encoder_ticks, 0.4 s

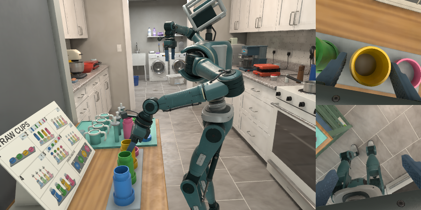R joints 128 46 -92 121 -55 98 -104, 316 -156 371, 0 0 -100, 0 -100 0, 110. L joints 98 132 -116 115 -113 46 16, 228 605 87, 45 22 -86, 42 -91 -1, 72. Torso joints 472. Base. Camera -205 1281 522, 38 -87 -30, -92 -39 -3
3500,2576,1001,3422,1428,3163,870,110,3165,3550,730,3359,766,2566,2229,72,472,0,0,2048

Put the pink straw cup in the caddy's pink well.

3500,2577,1001,3422,1428,3163,869,110,3136,3561,814,3389,812,2615,2220,72,472,0,0,2048
